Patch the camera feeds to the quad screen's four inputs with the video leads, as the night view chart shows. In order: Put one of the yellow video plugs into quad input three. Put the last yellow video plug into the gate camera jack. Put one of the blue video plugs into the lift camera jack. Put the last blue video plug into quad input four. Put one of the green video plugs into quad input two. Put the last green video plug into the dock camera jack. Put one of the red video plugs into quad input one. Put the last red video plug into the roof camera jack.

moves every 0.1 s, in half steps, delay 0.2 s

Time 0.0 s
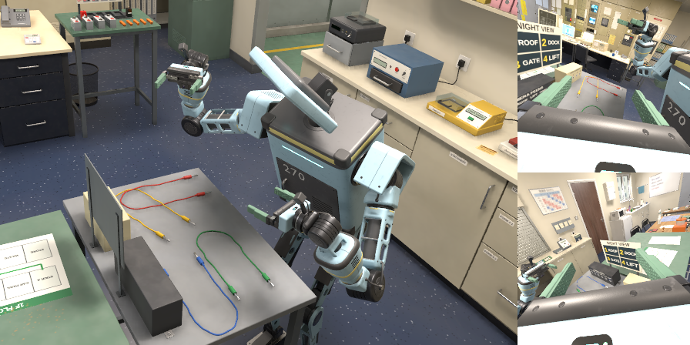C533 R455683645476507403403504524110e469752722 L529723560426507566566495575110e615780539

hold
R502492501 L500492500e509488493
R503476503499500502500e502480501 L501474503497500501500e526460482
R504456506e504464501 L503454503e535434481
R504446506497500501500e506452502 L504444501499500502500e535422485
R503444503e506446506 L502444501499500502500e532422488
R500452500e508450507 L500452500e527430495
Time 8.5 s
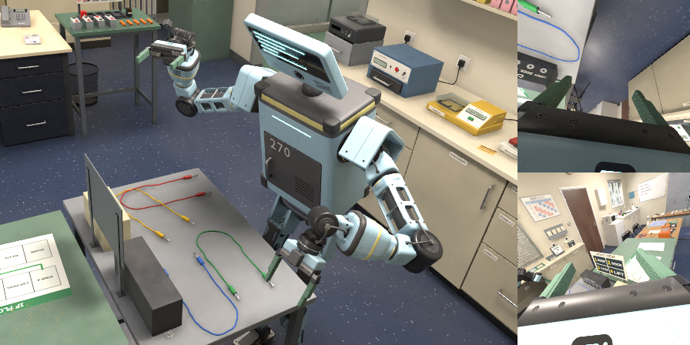C533 R438667653470507405405504531110e461735731 L546756501464586465569500428110e640732525

hold
R501500499
R504498496499498499500
R510494493496494499500
R515490490493490499500
R521486484490486496500e499502499
R528482480487482493500e499500499
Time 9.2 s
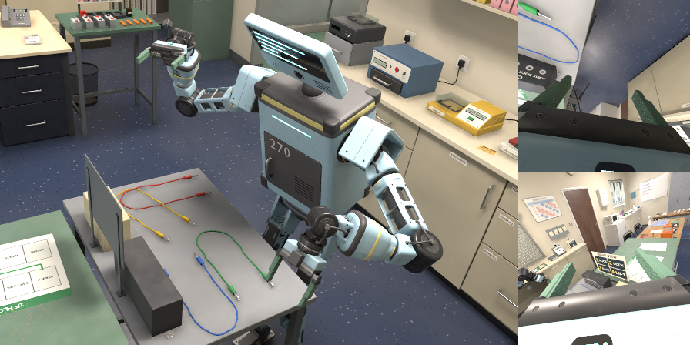C533 R439666652473505404404505528110e461735730 L547756500464587465569500428110e640732525

R534480480484478493500e497502494
R538474481481476493500e497504492
R541470481480474489500e497504492
R545464482477470486500e496502490
R545462485474468484500e496504487
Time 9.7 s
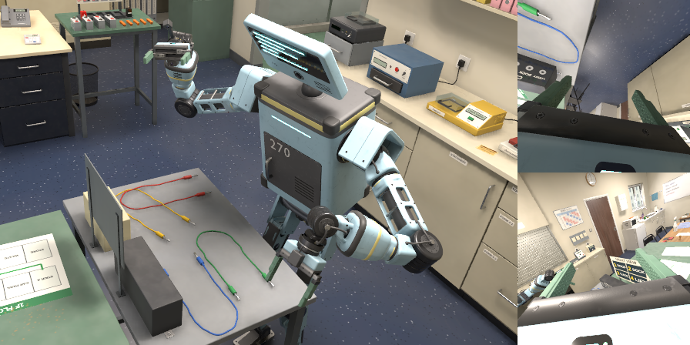C533 R448660647492492401401514507110e460735729 L546756501464587465569500428110e640732525

R544454489471466478500e496504487
R542448496470464474500e494502489
R535448501470464471500e494504486
R527446507468464467500e493506485
R517442511468464461500e493504485
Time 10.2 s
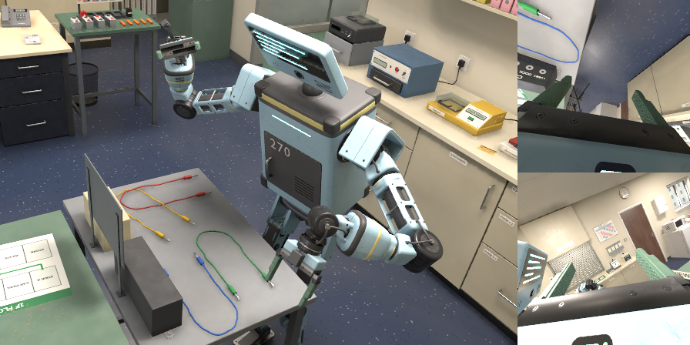C533 R460648644518466408410531470110e459736726 L547756501464587465569500428110e640732525

R502444513468464455500e493506482
R488444516468466450500e493504482
R471452513472466443500e494504480
R455460506476466438500e494504480
R438470498479468435500e493502482
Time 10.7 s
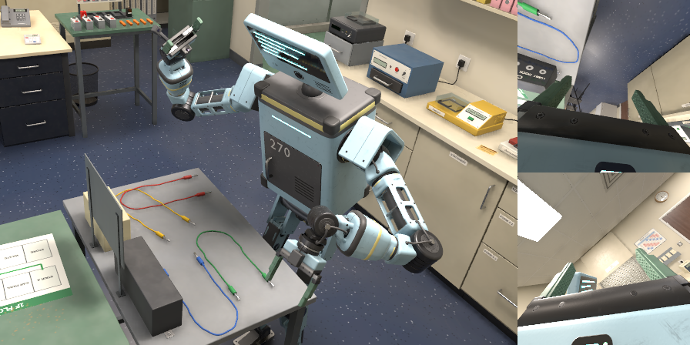C533 R461632647524431431444548433110e456737721 L547756501464587465569500428110e640732525

R422488486483472431500
R413504475489474428500
R409522462494474425500e493500482
R407546447501476421500e493502479
R411568431510478421500e493500479
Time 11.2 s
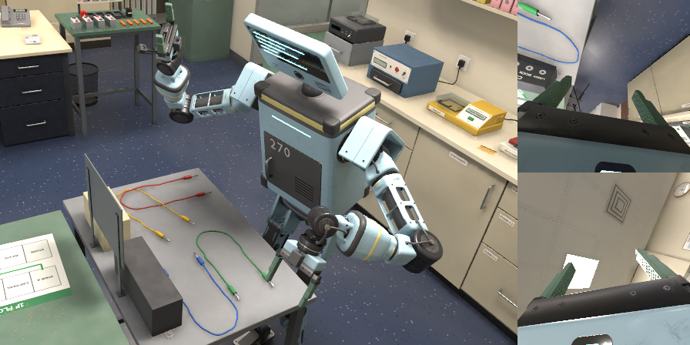C533 R441628644490416446502554416110e454737716 L546756500464587465569500428110e640732525

R422588419515478421500e493498482
R439608413523480422500e493496482
R457628409530480423500e493496482
R480642411537482427500e493494482
R500654417544482431500e493494482
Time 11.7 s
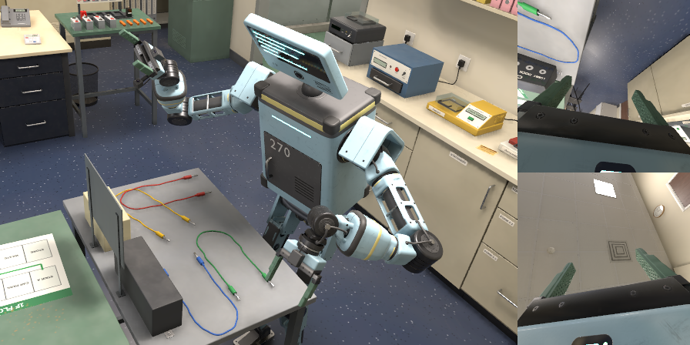C533 R421651622450449429557542430110e452737710 L547756500464587465569500428110e640732525

R518664426554482438500e493492485
R531670441563480449500e493492487
R540668461567476465500e494492492
R543666478570470476500e496494496
R545652496569464486500e496492499
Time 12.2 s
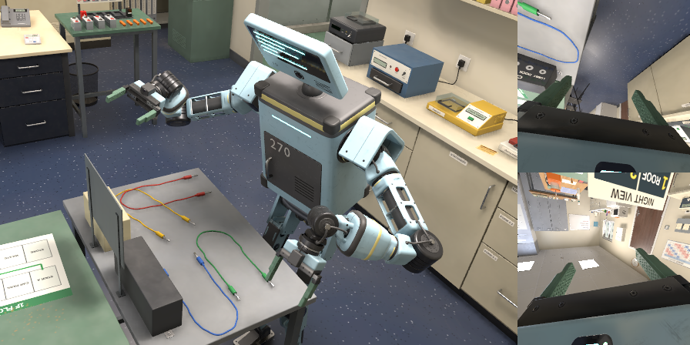C533 R424695602455519413588528461110e451736706 L547756500464587465569500428110e640732525

R544632509562460493500e497492500
R543614519552458495500e499496501
R540594525544456495500
R539584529538456495500
R537570530532458495500
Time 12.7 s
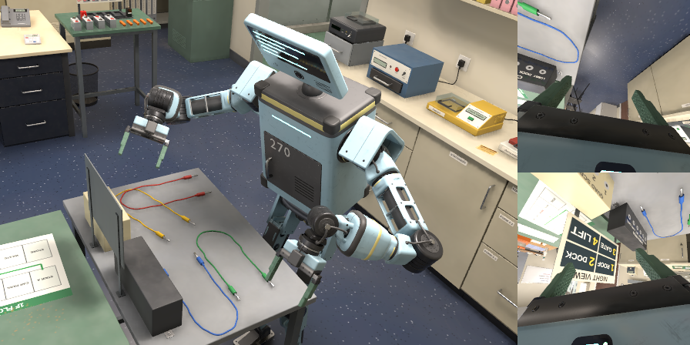C533 R437732602488569428595529512110e450735707 L547756500464587465569500428110e640732525

R536562532527460492500
R535552530522462491500e497496503
R532544531520464491500e497494503
R530536529515466490500e499496501
R527528529513470490500e500496503
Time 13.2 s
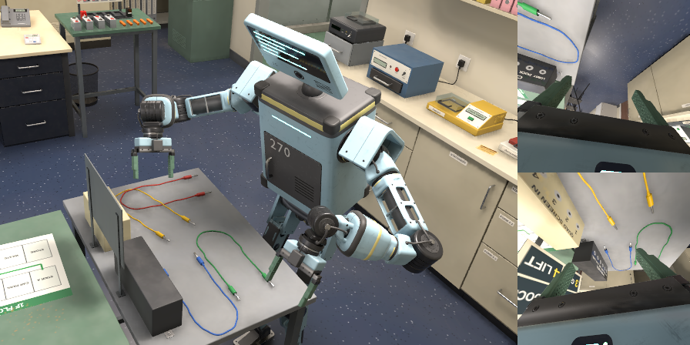C533 R447750610516585450583516554110e450734707 L547756501464587465569500428110e640732525

R525524526511474491500e500498503
R520518522508478491500e500498500
R516516518505482491500
R512512514504486493500
R509508511504488496500
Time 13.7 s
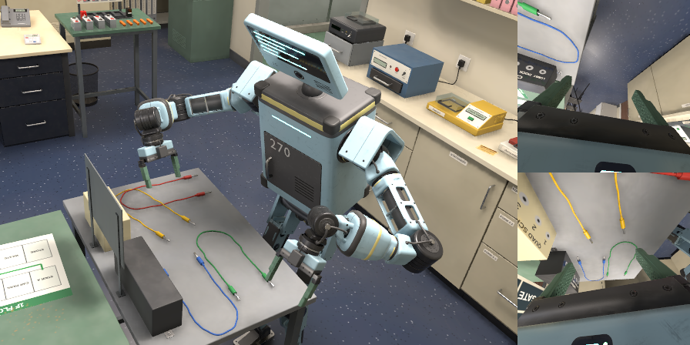C533 R453756617535587465567503574110e450733708 L547756500464587465569500428110e640732525

R507504507
R503502503500498500500
hold
hold
R487514485500500500488
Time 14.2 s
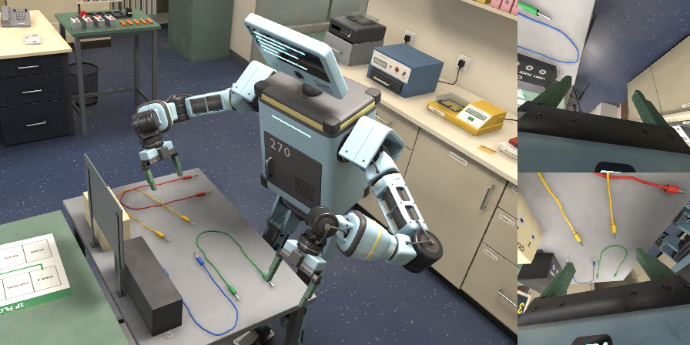C533 R455758619539587469561500579110e450734708 L547756500464587465569500428110e640732525

R474528472500500500470
R462540461
R454546456500500500474
R455548454
R462550455500498500476
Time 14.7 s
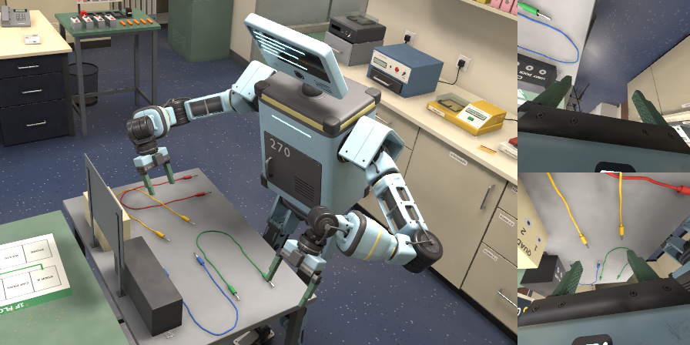C533 R449765613540587469561500579073e450737699 L547756500464587465569500428110e640732525

R477550464
R494546472500500503483
R505540480
R510532487
R508518494
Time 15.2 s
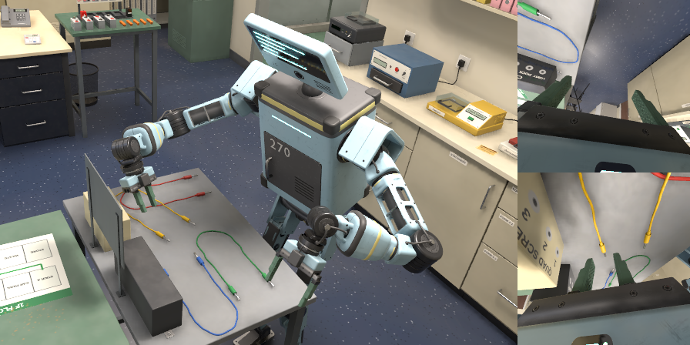C533 R443778602540587470561500580030e452741689 L546756500464587465569500428110e640732525

hold
hold
hold
hold
R507512493
R517526486
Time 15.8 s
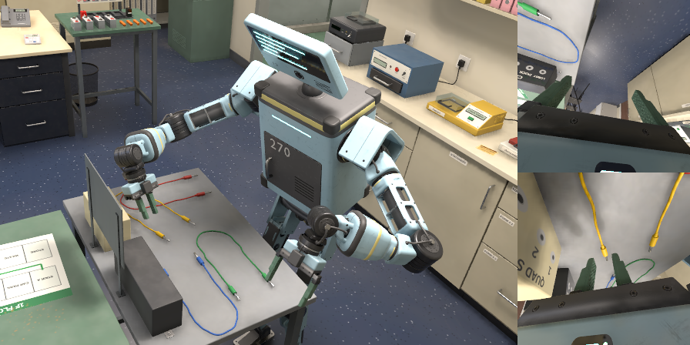C533 R444781601539587470561500579030e452743689 L547756501464587465569500428110e640732525

R522536480
R525538477e507514487
R522536480e507512490
R517530486
R514524488
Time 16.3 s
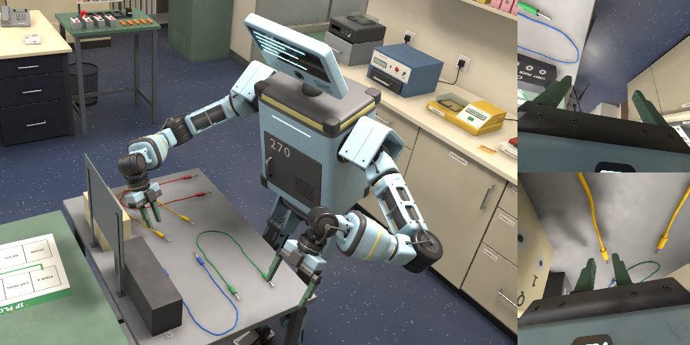C533 R449789597540587470561500579030e454746686 L547756501464587465569500428110e640732525

R513524493
R508520494
R506516494
R503508497
L500500500
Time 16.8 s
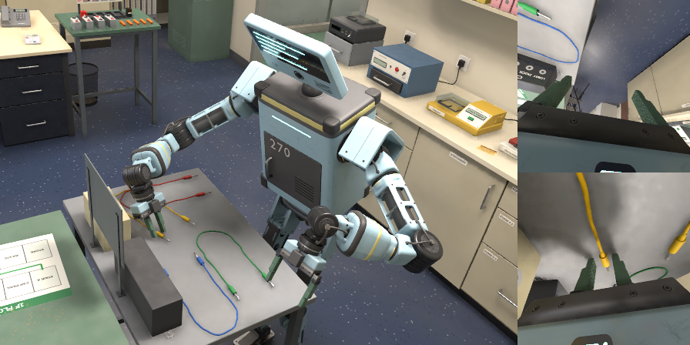C533 R452796594539587470561500579030e456749684 L547756500464587465569500428110e640732525

hold
hold
hold
R501504499500500500470
hold
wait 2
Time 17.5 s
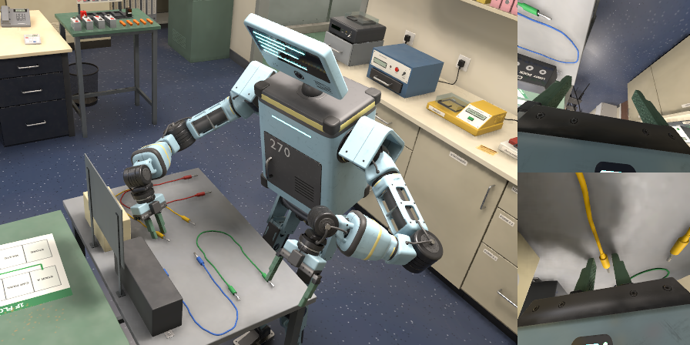C533 R452796594539587469561501579018e456749684 L547756501464587465569500428110e640732525

hold
hold
R504494501
R503480503501500499500
R499466501499506499500
R496464507500514500500
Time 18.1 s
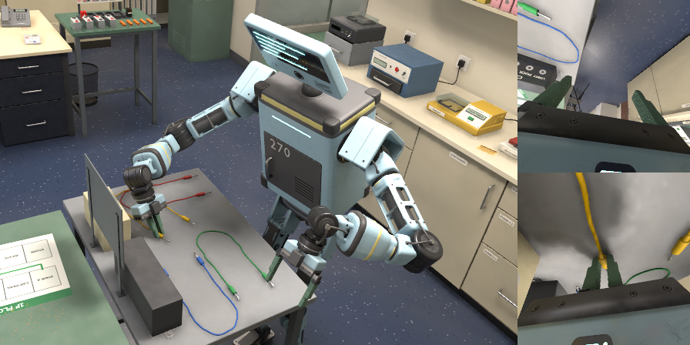C533 R453795594539587470561500579013e456748684 L547756500464587465569500428110e640732525

R493472513500522500500
R490482516500530500500
R489490517500536500500
R489492520500538500500
R488492521499538501500
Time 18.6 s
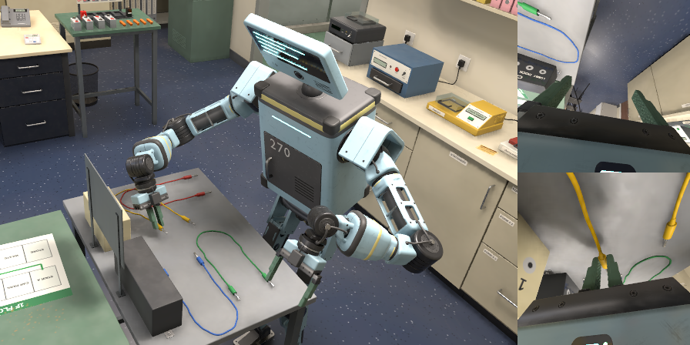C533 R451787597533587462576500565013e455747692 L547756500464587465569500428110e640732525

R488492521499538501500
R489492520500538500500
R488494521500538500500
R488494521499538501500
R488492521499538501500
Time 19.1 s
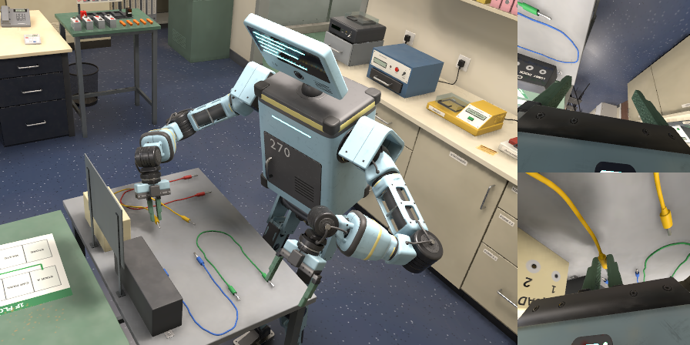C533 R447785603517587453594500534013e456747704 L547756501464587465569500428110e640732525

R488492521500538500500
R486492523500538500500
R488492524499538501500
R488492524499538501500
R488492524500538500500
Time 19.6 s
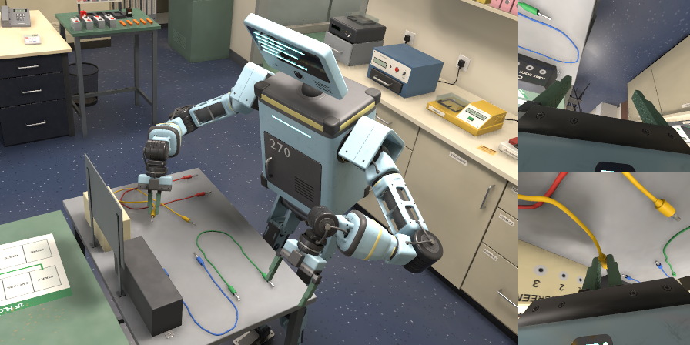C533 R444783609499587450600500498013e458746713 L547756500464587465569500428110e640732525

R488492524500538500500
R488492524501538501500
R488492524501538501500
R488492524499538501500
R488492524499538501500
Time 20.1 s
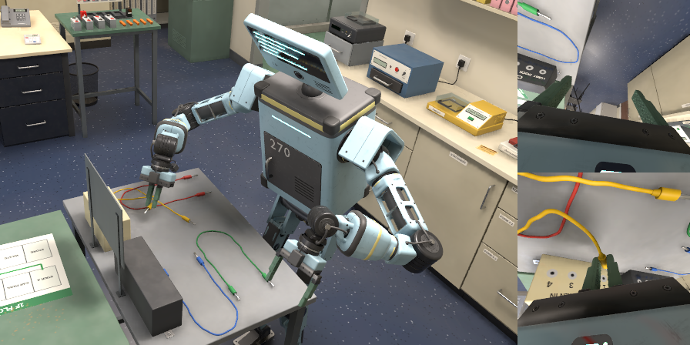C533 R440781616481587454593500462013e460746717 L547756501464587465569500428110e640732525

R486494523500538500500
R483496517500538500500
R479502507501538501500
R473508496501536501500
R470512491499534501500
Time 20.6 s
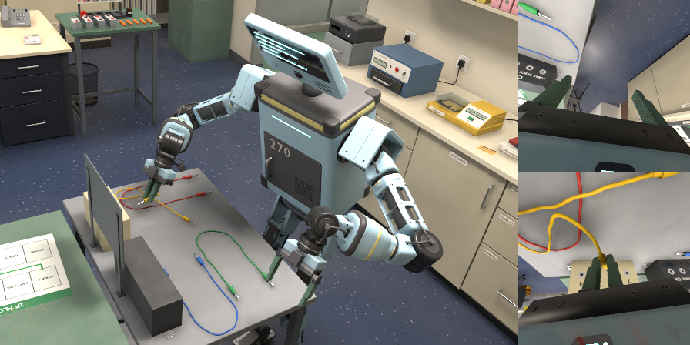C533 R436780622466587464573500432013e461749716 L547756501464587465569500428110e640732525

R474512489499530501500
R483508492500520500500
hold
hold
R500500500
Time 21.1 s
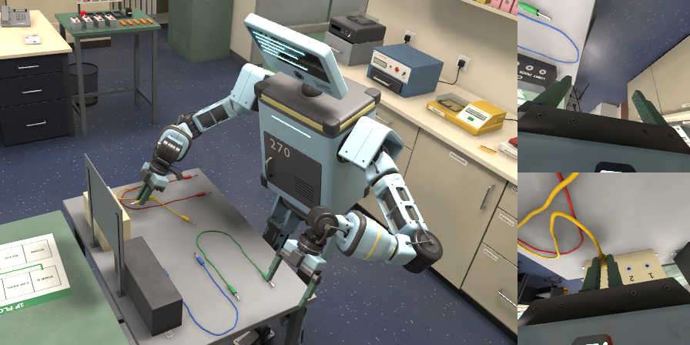C533 R430782619458587474553500415013e462753708 L547756500464587465569500428110e640732525

hold
hold
R497506492501502499500
R491512483503502497500
R485512480
R483508481501500499500
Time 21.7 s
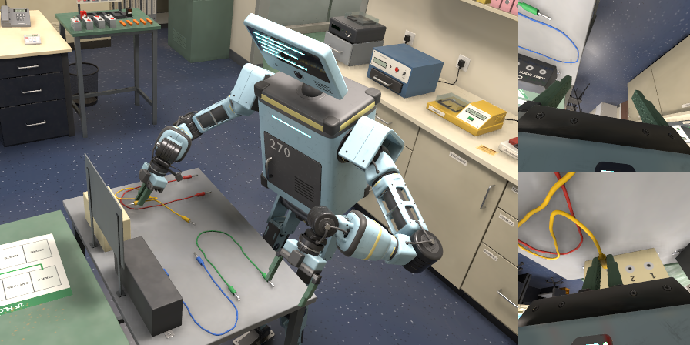C533 R429783618459587474553500415013e462754706 L547756501464587465569500428110e640732525

R480504483
R477500486
R481500488
R484500490
hold
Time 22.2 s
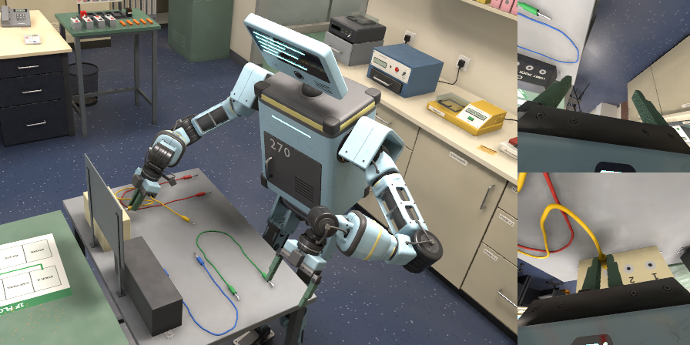C533 R424785614460588475553500415013e461754700 L547756501464587465569500428110e640732525

R493496496
hold
hold
R500496500499500501500
hold
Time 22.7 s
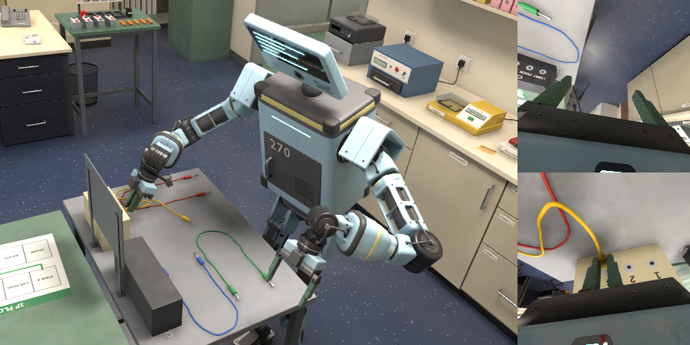C533 R423785613461589476553500415013e461754699 L546756500464587465569500428110e640732525

R499496499
R491496495
R484496490
R477498486
R473498485
R469498484e491490486
R467498482
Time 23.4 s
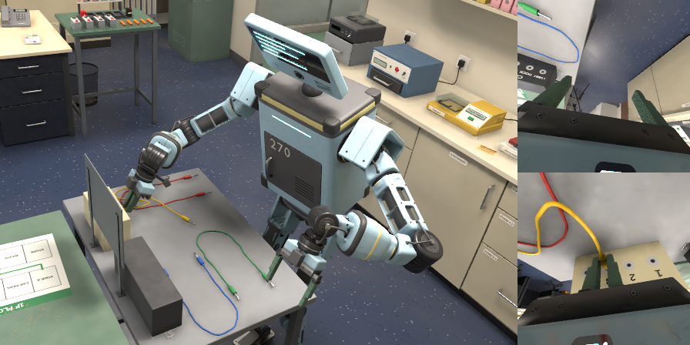C533 R420785611462589476553500415013e460753697 L547756501464586465569500428110e640732525

R469498484
hold
hold
hold
hold
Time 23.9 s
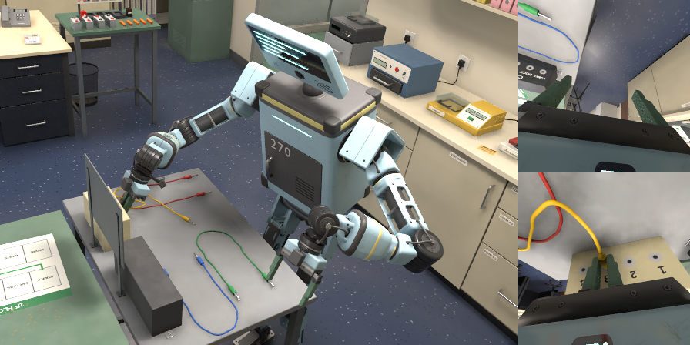C533 R417786609462589476553500415013e459752695 L547756501464587465569500428110e640732525

R484496490
R481496490
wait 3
R490498496
R499498501
R501496501
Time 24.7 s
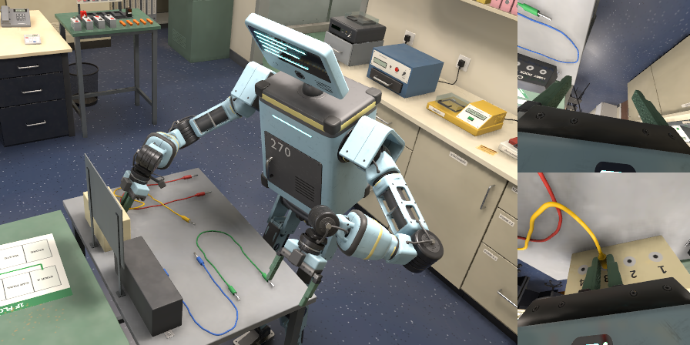C533 R417786609462589476553500415013e459752695 L547756501464586465569500428110e640732525

hold
hold
R500496500499502501513
hold
hold
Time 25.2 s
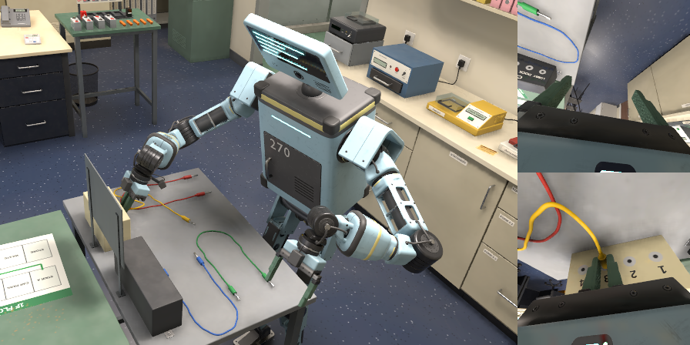C533 R417785609461589475553499415022e459752696 L547756500464587465569500428110e640732525

hold
R501498501
R507484504
R514466508
R519454510500498500500
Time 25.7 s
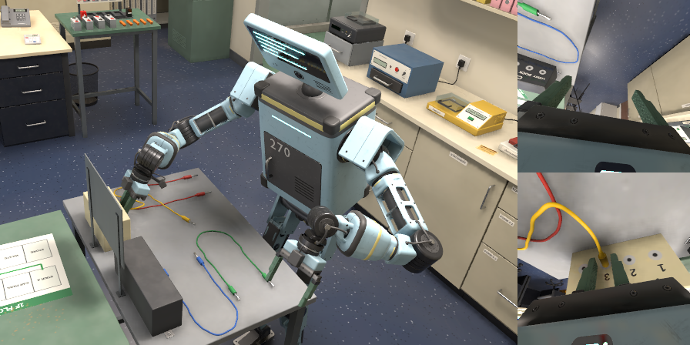C533 R418784610460588475552500415026e459752696 L547756500464587465569500428110e640732525

R523452511500494500500
R526462511500484500500
R526476511500476500500
R527492509501468499500
R528500508501464499500
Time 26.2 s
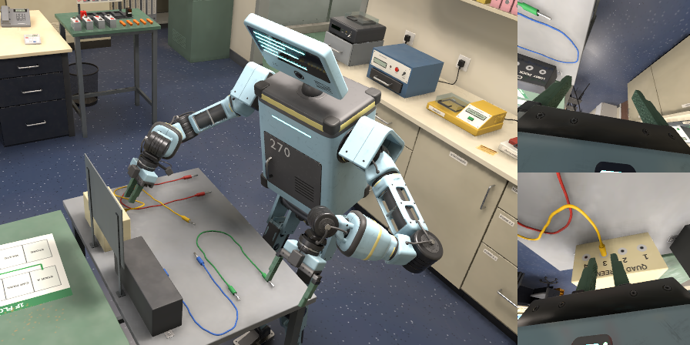C533 R424773613463588471561500421026e457749701 L547756500464587465569500428110e640732525

R528502508501464499500
R528500508500462497500
R530502509500462497500
R530502509500462500500
R530502509500462500500
